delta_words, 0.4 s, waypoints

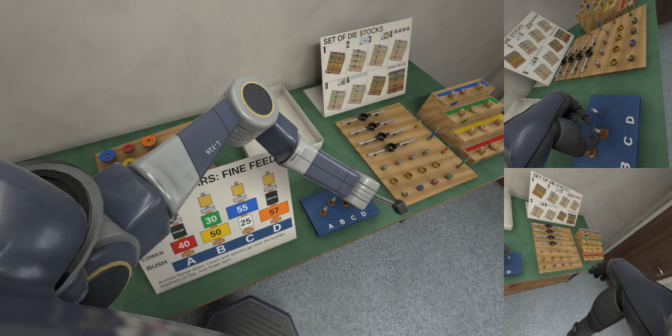R 525 287 134, 0 100 0, 40 0 92, 96, tips 15 -12 123, 21 106 124, 4 106 125, -13 107 122, -28 104 102. L 294 667 352, 0 100 1, -49 1 -87, 9, tips 15 -30 125, 15 -64 126, 6 -43 74, -10 -41 65, -22 -40 58. Base. Head 24 56. Camera 738, 0 83 56, 100 0 0

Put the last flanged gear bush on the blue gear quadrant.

R right 0 tipaway 0 L left 81 up 89 away 95 ccw 3 close 1t500500500i500500500m500500500r500501501l500501501 B500500500
